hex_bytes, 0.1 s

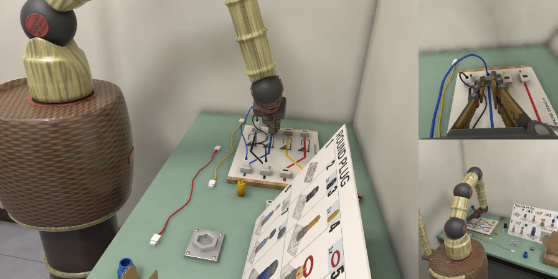R 211 474 1068, 22 67 71, 96 -2 -28, 15. Camera 531, 0 45 89, 100 0 0

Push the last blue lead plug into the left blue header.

7FA7FE8168097DA7F5FFC
